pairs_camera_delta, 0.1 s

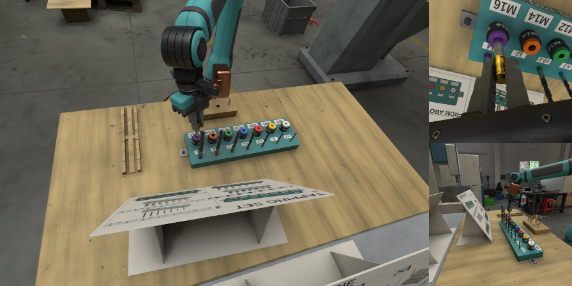R -49 -54 637, 8 70 71, 68 -56 47, 12. Camera 627, 11 -55 -83

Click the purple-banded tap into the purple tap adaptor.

position x=-1 y=+2 z=+4 grip=-12
